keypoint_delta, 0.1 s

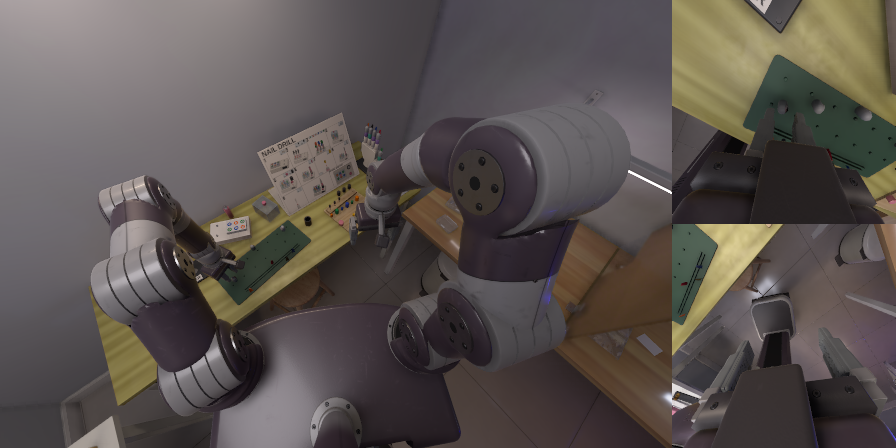R 97 561 322, 0 100 0, 99 0 14, 94. L -380 830 320, 0 100 0, 41 0 91, 28. Base. Camera 1676, 0 84 54, 100 0 0

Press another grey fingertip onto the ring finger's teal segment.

R500500500500500500500500500 L499514500501499500502499499 B500500500
